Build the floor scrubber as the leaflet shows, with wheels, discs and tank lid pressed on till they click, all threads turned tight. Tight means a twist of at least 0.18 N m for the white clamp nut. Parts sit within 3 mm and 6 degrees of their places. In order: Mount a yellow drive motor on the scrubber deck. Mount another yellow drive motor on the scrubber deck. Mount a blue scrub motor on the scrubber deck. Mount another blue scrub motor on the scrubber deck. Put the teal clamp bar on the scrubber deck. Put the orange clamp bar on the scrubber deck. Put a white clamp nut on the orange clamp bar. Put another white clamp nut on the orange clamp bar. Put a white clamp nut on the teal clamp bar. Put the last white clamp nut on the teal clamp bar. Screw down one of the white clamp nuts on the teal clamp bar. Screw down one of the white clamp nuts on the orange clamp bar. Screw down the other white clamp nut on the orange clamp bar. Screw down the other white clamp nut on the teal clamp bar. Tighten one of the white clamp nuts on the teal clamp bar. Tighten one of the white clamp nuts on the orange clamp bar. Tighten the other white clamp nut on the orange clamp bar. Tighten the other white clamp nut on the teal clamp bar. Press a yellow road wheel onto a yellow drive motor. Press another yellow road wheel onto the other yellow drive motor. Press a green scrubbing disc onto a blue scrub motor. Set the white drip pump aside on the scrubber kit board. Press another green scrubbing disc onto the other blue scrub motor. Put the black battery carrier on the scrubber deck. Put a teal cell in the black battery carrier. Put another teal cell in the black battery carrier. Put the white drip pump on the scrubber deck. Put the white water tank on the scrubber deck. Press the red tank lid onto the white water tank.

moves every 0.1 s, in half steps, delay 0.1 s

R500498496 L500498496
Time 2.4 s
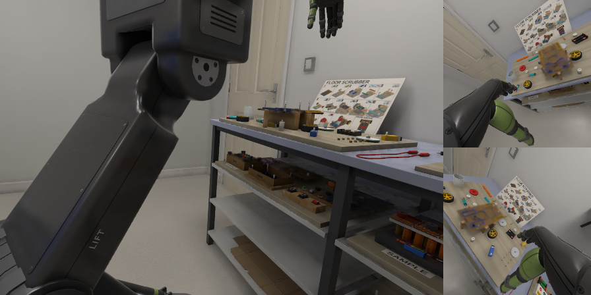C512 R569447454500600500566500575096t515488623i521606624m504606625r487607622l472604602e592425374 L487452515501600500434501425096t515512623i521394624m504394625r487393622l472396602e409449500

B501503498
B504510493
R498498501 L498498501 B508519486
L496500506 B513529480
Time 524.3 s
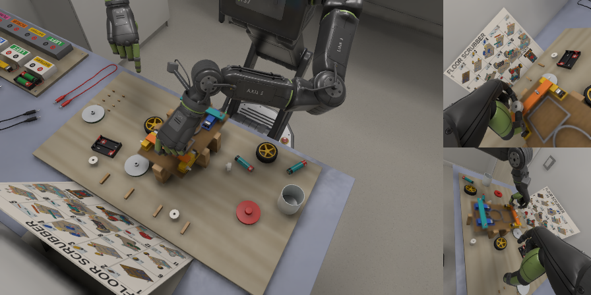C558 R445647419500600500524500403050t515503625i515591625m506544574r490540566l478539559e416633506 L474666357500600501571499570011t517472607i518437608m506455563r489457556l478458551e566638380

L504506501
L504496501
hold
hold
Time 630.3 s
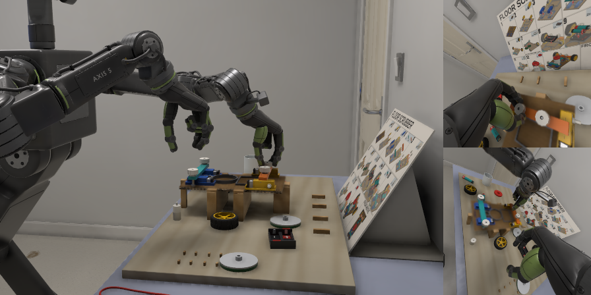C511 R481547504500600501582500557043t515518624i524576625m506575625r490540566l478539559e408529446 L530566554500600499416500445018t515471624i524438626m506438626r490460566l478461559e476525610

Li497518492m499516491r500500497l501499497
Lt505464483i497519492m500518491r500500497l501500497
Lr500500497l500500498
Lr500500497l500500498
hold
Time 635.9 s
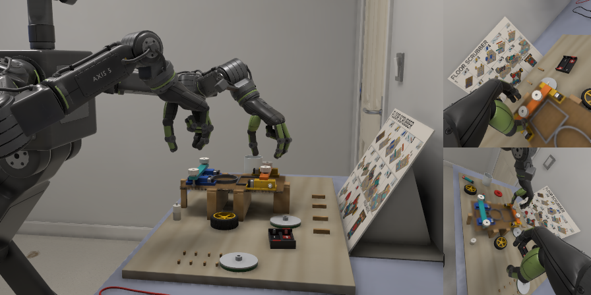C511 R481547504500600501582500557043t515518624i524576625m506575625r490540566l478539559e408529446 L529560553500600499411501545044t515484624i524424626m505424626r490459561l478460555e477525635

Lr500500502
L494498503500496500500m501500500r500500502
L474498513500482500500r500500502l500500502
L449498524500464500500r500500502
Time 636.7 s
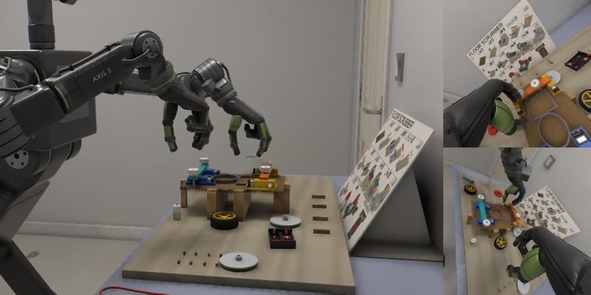C511 R481547504500600501582500557043t515518624i524576625m506575625r490540566l478539559e408529446 L515560559501600499401501511042t515482624i524425626m507424626r490460566l478460559e477526637

L411500539502434501500e506472478
L415500536503436502500e507454476
L425502533502446504500e506436478
L443506527501458503500e501434482
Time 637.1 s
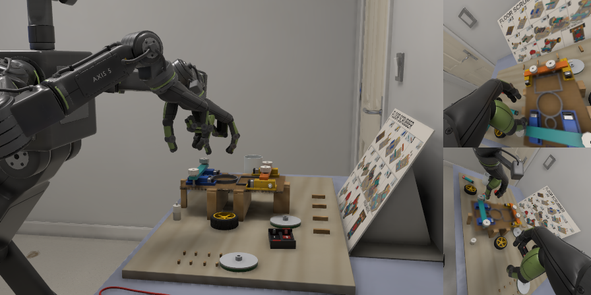C511 R481547504500600501582500557043t515518624i524576625m506575625r490540566l478539559e408529446 L497560567501600499407501463042t515482624i524425626m507424626r490460566l479460559e477521634

L467506518502474501500e501460487
Le501486491
hold
hold
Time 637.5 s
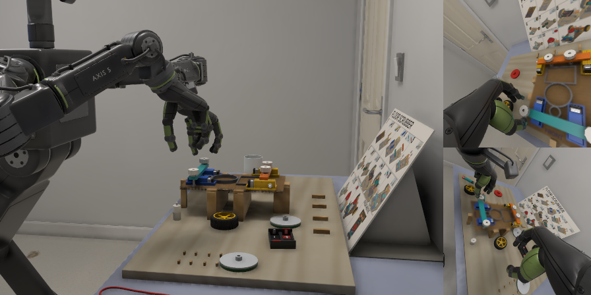C511 R481547504500600501582500557043t515518624i524576625m506575625r490540566l478539559e408528446 L489561571501600500417501445042t515482624i524425626m507424626r490460566l479460559e478512632

L496508502t500496500i500504500m500504500e500500500
L495520501t500491499i500505499m500505498r500500499l500500499e500496500
L497524501t500497500i500503500m500503500r500501500l500501500e500494496
L499518502t501489498i499506499m500506498r500500499l500500499e500496500
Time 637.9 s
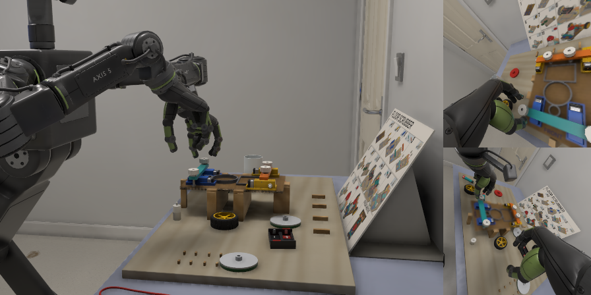C511 R481547504500600500582500557043t515518624i524576625m506575625r490540566l478539559e408529446 L489564571500600500417500445035t515478624i524428625m507428625r490460566l479460559e478512632

L499510502t500501500i500500501m500500501r500500501l500500501e501498503
Lt500503500i500499500
Lt499506501
Lm500499500
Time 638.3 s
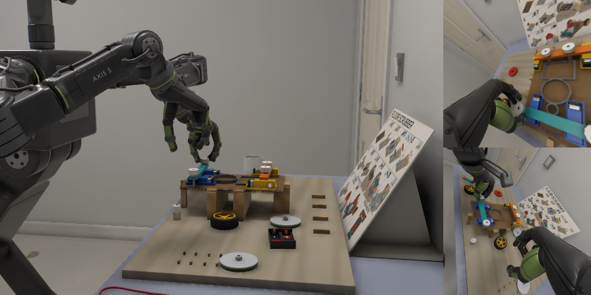C511 R481547504500600501582500557043t515518624i524576625m506575625r490540566l478539559e408529446 L489567571500600500416500445030t515475624i523430626m507430625r490460566l479461560e478511631

Lt500496501i500505500m500506500
Lt500495500i500504500m500506500
Lt500495500i500505500m500506500
Lt500495500i500505500m500506500
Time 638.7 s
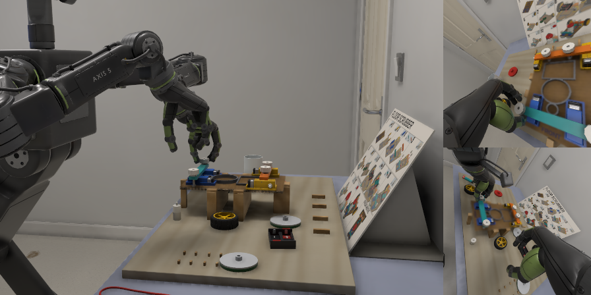C511 R481547504500600501582500557043t515518624i524576625m506575625r490540566l478539559e408529446 L489567571500600500416500445026t515474625i523433625m507433626r490460566l478461560e478511631

Lt500496500m500506500
Lt500498500i500505500m500500499
Lt500494498i500503499m499505498r500500499
Lt502479493i499509497m499512495r500500497l500500498
Lt503472490i498512496m499515494l501500497
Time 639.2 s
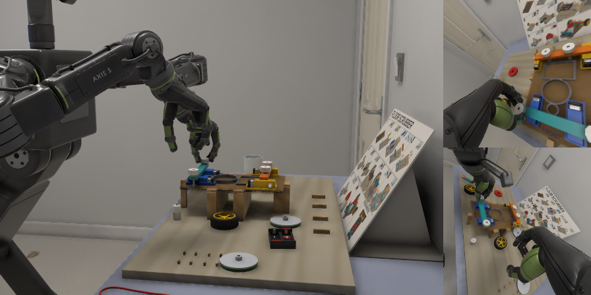C511 R481547504500600501582500557043t515518624i524576625m506575625r490540566l478539559e408529446 L489567571500600500417500445020t515472625i524437626m506436626r490460566l478461560e478511631

Li498512496r500500497
Lm500514494r500500497l501499497
Lr500500497
Lr500500497l500500498
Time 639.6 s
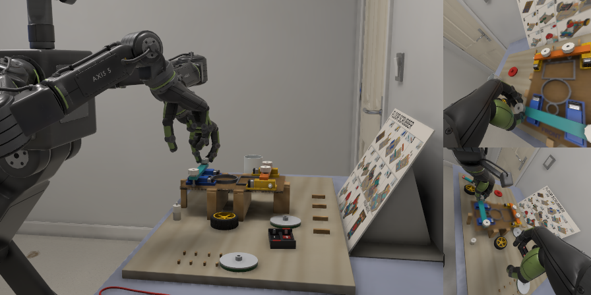C511 R481547504500600501582500557043t515518624i524576625m506575625r490540566l478539559e408529446 L489567571500600500416500445016t515469624i524438625m506438625r490460562l479460557e478511631

Lr500500497l500500498
hold
L499498502500502500500r500499497l500499498
L499498502498520499500e497482517
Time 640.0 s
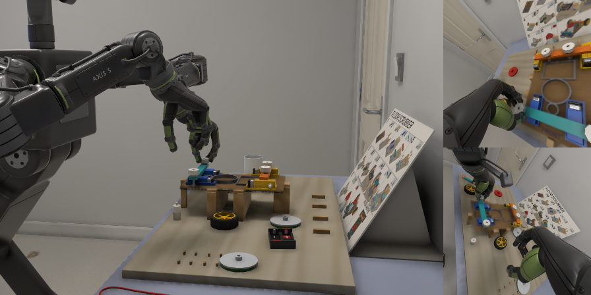C511 R481547504500600501582500557043t515518624i524576625m506575625r490540566l478539559e408529446 L489567571500600500416500445016t515470624i524438625m507438625r490460559l479460554e478511631

L499498502498540499500
L499498502500550500500t502472489i498513496r499499499l500499498
L500500500500552500500t501473489i498512495
L500500500500552500500t501474490i498512496r500499499e491488543
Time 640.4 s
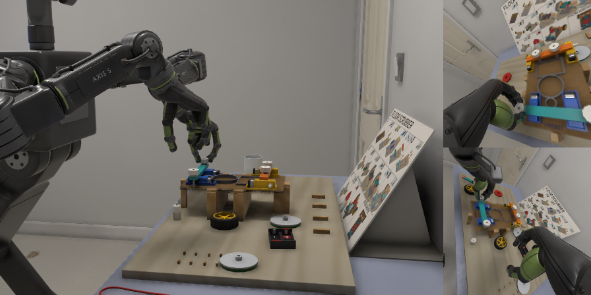C511 R481547504500600500582500557043t515518624i524576625m506575625r490540566l478539559e408529446 L489567571500600500406500467016t517470624i524438625m507438625r490459557l478459552e477508637

L499498502500550500500t501472489r500498499
L499498502497552501500t502469487i497514495m499516493
L499500502497552501500t501472489i497512496m499514494
L499498502500550500500
